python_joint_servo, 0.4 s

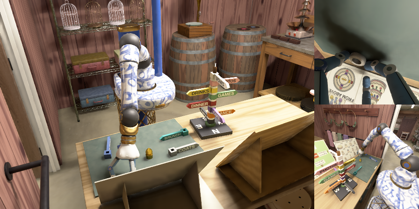R joints 27 55 3 86 -31 10 -64, 651 -287 19, 44 -26 -86, 41 91 -7, 45, tips 0 -48 147, 1 2 143, -36 20 147. Torso joints 589. Base. Camera 1335 -411 731, -82 32 -48, 38 92 -4
arm.servo_j([0.469, 0.960, 0.056, 1.495, -0.537, 0.180, -1.110])
arm.gripper.move(0.045)
arm.move_thumb(0.000, -0.048, 0.147)
arm.move_index(0.001, 0.002, 0.143)
arm.move_middle(-0.036, 0.020, 0.147)
torso.move(0.589)
base.move(0.000, 0.000, 0.000)

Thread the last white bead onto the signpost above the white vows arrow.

arm.servo_j([0.471, 0.964, 0.059, 1.491, -0.536, 0.181, -1.111])
arm.gripper.move(0.027)
arm.move_thumb(0.000, -0.031, 0.144)
arm.move_index(0.007, 0.000, 0.144)
